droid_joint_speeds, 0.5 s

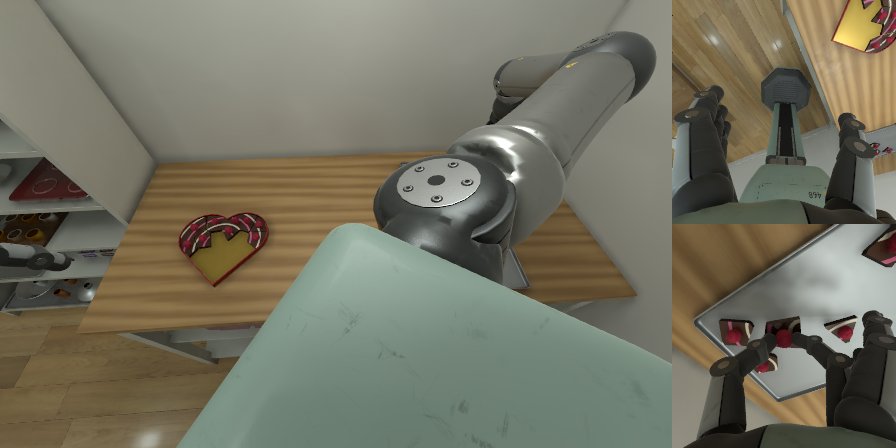R joints 68 114 -110 59 -59 28 -56, 14 -829 875, 0 2 -100, -11 99 2, 15, tips 0 -17 144, 23 89 139, 0 16 146, -23 90 139. L joints 146 19 -108 111 -72 50 -89, 408 48 1225, 0 0 -100, 0 -100 0, 126, tips 0 76 145, 23 -74 147, 0 -74 147, -23 -74 147. Torso joints 749. Base. Head -60 54. Camera 88 -67 1465, 29 -50 -81, -87 -50 0

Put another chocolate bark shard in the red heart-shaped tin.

[0.05, 0.19, 0.36, 1.05, -0.16, -0.56, 0.42, 1.00, 0.000, 0.000, 0.000, 0.000, -0.008, 0.003, 0.000, 0.000, 0.000, 0.000, -0.006, 0.005, 0.00, -0.01, 0.00, -0.01, 0.00, 0.00, 0.00, 0.00, 0.000, 0.000, 0.000, 0.000, 0.000, 0.000, 0.000, 0.000, 0.000, 0.000, 0.000, 0.000, -0.001, 0.000, 0.000, 0.000, 0.00, 0.00]
